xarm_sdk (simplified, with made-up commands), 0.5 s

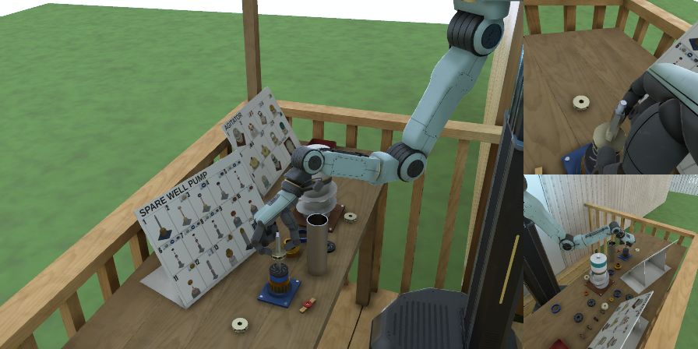R 538 485 136, -20 33 -92, 86 51 0, 20, tips 22 29 129, 23 82 131, 8 54 76, -14 51 68. Base. Camera 261 1517 994, 25 -83 -50, -96 -26 -4
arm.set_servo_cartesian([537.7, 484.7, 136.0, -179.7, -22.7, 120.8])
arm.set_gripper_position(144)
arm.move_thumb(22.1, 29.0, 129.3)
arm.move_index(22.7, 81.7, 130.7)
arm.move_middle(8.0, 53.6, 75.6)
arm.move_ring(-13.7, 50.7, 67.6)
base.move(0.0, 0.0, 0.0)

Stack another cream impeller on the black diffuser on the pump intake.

arm.set_servo_cartesian([537.4, 484.2, 89.9, -180.0, -22.7, 120.8])
arm.set_gripper_position(34)
arm.move_thumb(22.0, 36.0, 126.6)
arm.move_index(23.9, 73.1, 127.5)
arm.move_middle(8.0, 53.6, 75.5)
arm.move_ring(-13.7, 50.7, 67.5)
